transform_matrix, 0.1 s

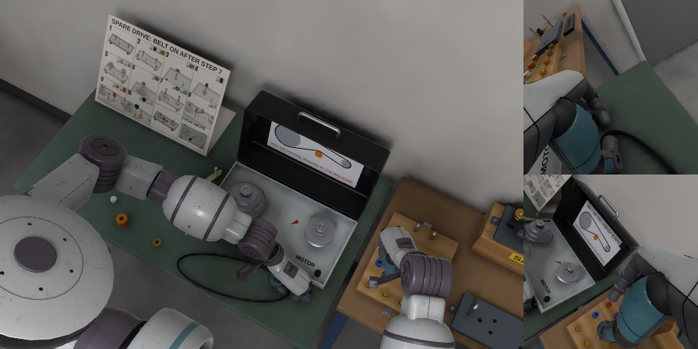R 521 -457 1125, 0 0 -100, 87 49 0, 20, tips 21 30 153, 22 86 154, 9 55 93. L 455 -269 799, 0 -1 -100, -7 100 -1, 7, tips 24 -39 133, 26 -77 135, 8 -54 93. Base. Camera -144 -411 2537, 45 20 -87, 48 -88 5
right matrix: -0.494 0.869 -0.002 0.521 0.869 0.494 0.000 -0.457 0.000 -0.002 -1.000 1.125; gripper: 0.020; thumb: 0.021 0.030 0.153; index: 0.022 0.086 0.154; middle: 0.009 0.055 0.093
left matrix: -0.998 -0.069 -0.005 0.455 -0.069 0.998 -0.009 -0.269 0.005 -0.008 -1.000 0.799; gripper: 0.007; thumb: 0.024 -0.039 0.133; index: 0.026 -0.077 0.135; middle: 0.008 -0.054 0.093
base: 0.000 0.000 0.000

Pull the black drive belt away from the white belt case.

right matrix: -0.494 0.869 0.000 0.522 0.869 0.494 0.000 -0.457 0.000 0.000 -1.000 1.125; thumb: 0.021 0.029 0.153; index: 0.023 0.087 0.154; middle: 0.009 0.054 0.093
left matrix: -0.998 -0.068 -0.003 0.456 -0.068 0.998 -0.005 -0.267 0.003 -0.005 -1.000 0.796; gripper: 0.002; thumb: 0.024 -0.044 0.133; index: 0.026 -0.074 0.136; middle: 0.008 -0.054 0.092
